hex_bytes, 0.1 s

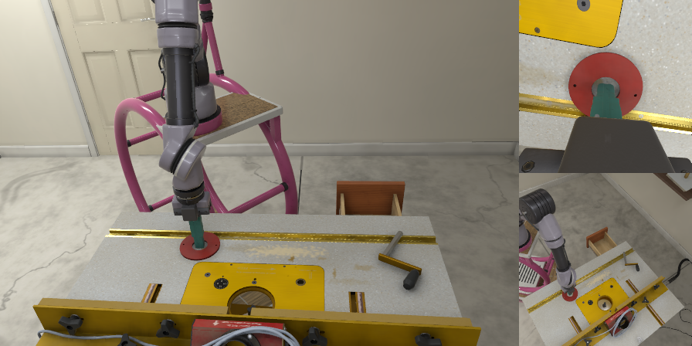R -198 685 794, 0 100 0, -100 0 4, 0. Camera 1587, -4 53 85, 100 8 0

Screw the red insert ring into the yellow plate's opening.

800800800800800800ACC
